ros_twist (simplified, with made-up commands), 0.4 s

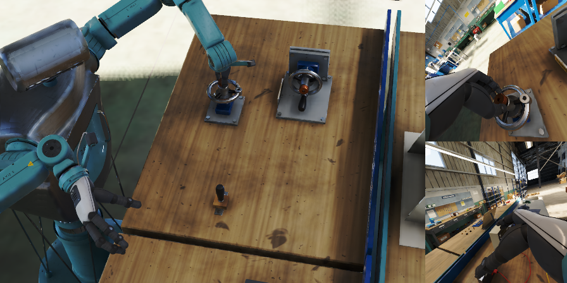R 452 -426 440, 87 -2 -49, 8 -98 18, 96, tips 15 -12 123, 21 106 124, 4 106 125. L 464 331 137, 0 0 -100, 42 -91 0, 22, tips 15 -28 124, 24 -65 125, 6 -64 126. Base. Camera 852 -1076 1507, -20 63 -75, 97 22 -7

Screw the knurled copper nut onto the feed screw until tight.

right_twist: {linear: {x: 0.000, y: 0.000, z: 0.000}, angular: {x: 0.00, y: 0.00, z: 0.00}}
right_gripper: {position: 0.096}
right_thumb: {thumb_x: 0.000, thumb_y: 0.000, thumb_z: 0.000}
right_index: {index_x: 0.000, index_y: 0.000, index_z: 0.000}
right_middle: {middle_x: 0.000, middle_y: 0.000, middle_z: 0.000}
left_twist: {linear: {x: 0.000, y: 0.001, z: -0.001}, angular: {x: 0.00, y: 0.00, z: -1.90}}
left_gripper: {position: 0.007}
left_thumb: {thumb_x: 0.000, thumb_y: 0.000, thumb_z: 0.000}
left_index: {index_x: 0.000, index_y: 0.000, index_z: 0.000}
left_middle: {middle_x: 0.000, middle_y: 0.000, middle_z: 0.000}
cmd_vel: {linear: {x: 0.000, y: 0.000}, angular: {z: 0.000}}
